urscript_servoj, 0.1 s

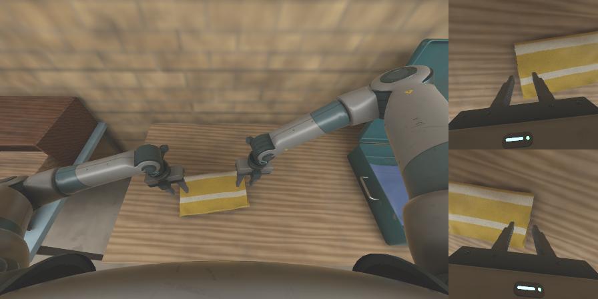R joints 86 27 -127 119 -115 50 -87, 446 -88 61, -1 15 -99, 12 -98 -15, 50. L joints 41 49 -72 128 55 -84 79, 410 190 61, 2 -15 -99, 12 -98 15, 50. Torso joints 813. Base. Head 0 54. Camera 129 1 749, 59 0 -81, 0 -100 0
servoj([1.5094, 0.4678, -2.2151, 2.0699, -2.0091, 0.8746, -1.5144]) # right
rq_move(155) # right
servoj([0.7123, 0.8546, -1.2487, 2.2276, 0.9559, -1.4610, 1.3850]) # left
rq_move(156) # left
set_torso([0.813])
set_base([0.000, 0.000, 0.0000])
set_head([-0.0001, 0.9407])

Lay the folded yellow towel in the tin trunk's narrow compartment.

servoj([1.4729, 0.4615, -2.2056, 2.0351, -2.0120, 0.8808, -1.5421]) # right
servoj([0.6985, 0.8319, -1.2636, 2.2022, 0.9233, -1.4634, 1.3938]) # left
